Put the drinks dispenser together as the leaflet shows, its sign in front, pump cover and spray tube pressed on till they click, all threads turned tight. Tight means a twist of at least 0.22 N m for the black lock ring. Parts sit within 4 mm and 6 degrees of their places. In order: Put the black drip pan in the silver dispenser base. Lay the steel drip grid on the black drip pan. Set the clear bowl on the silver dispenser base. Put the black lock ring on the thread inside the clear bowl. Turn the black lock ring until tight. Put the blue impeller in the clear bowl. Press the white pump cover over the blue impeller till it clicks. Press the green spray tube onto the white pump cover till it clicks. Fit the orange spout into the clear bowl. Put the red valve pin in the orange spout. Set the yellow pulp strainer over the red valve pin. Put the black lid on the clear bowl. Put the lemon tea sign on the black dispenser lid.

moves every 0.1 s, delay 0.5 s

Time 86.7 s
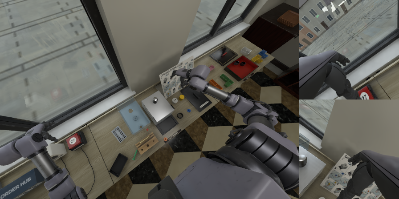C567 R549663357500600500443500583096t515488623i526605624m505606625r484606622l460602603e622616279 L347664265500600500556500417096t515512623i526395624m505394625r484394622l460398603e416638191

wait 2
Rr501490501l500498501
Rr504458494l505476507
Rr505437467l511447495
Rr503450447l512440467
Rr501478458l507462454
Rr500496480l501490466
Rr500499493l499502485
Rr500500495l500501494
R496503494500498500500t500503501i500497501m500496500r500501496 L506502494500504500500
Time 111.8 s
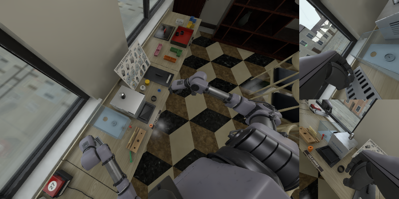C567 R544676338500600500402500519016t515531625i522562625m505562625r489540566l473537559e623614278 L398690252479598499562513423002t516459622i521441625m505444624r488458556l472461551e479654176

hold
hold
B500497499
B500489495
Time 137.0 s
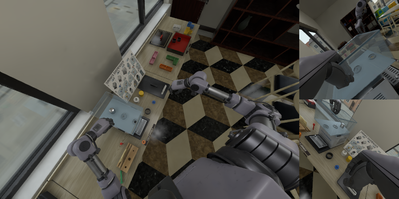C567 R544676338500600500402500519016t515531625i522562625m505562625r489540566l473537559e623615278 L432675277515595528450532419000t515461624i521449625m505450624r489451621l471447609e461655186

L500503500
L500502501
hold
hold
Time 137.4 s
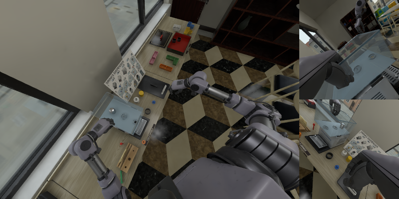C567 R544676338500600500402500519016t515531625i522562625m505562625r489540566l473537559e623615278 L432677277515595528450532419000t515461624i521449625m505450624r489451621l471447609e461655186

hold
R511505499500495500500t500497500i500503500m500503500 L500500501500500500500t503476490i499510496m500505498r500505497
R524510498500490500500t500493500i501507500m500507500 L500499501t500501500i500501500m500501500r500501500
R537515497500485500500t500490500i501509500m500509500 L501499501i500499500m500499500r500499500l500499500
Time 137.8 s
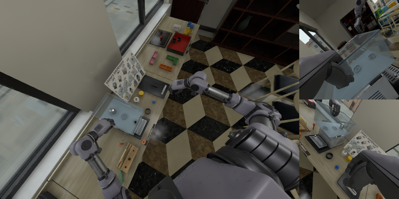C567 R544676338500600500402500519016t515531625i522562625m505562625r489540566l473537559e623615278 L432679277515595528450532420000t515461624i521449625m505450624r489451621l471447609e461655185

R542518496500481500500t500489500i501510500m500511500
R540517496500482500500t500489500i501511500m500511500 Lt500499499i500499499m500499499r500499500l500498500
R534514497499485500500t500489500i501511500m500511500 Li500499500m500498500r500499500l500498500
R520508498499491500500t501489500i501511500m500511500 Lt500503499i501495500m500495500r500495500l499495500
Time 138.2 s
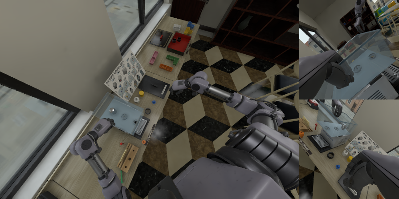C567 R547677338500600500401500514019t515530625i522564625m505564625r489540566l473537559e624613278 L432679277515595527450531419000t515462624i521448625m505449624r489450622l471447609e461655186

Rt501489500i501511500m500511500 L500497500t500507500i501491501m500490501r499488500l498491501
R500499500500499500500t500489500i501511500m500511500 L500485500t500511500i501488501m500487501r499484500l498489501
Rt500490500i501509500m500509500 L500471500i501489501m500488501r499490500l498489501
L499456500t500505500r499492500
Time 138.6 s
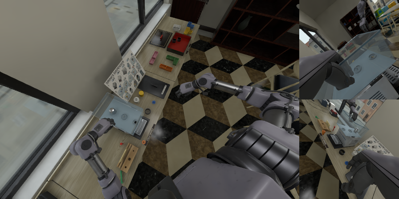C567 R563685336500600501401500489046t514517625i523577625m505578625r489540566l473537559e629598283 L432679278515595528450532419003t515465624i521447624m505448624r489449622l470446608e461655186

L497448497499499500500i500496500l499496500
L485458486497497501500
L473476473495494501500
L464497463493493502500
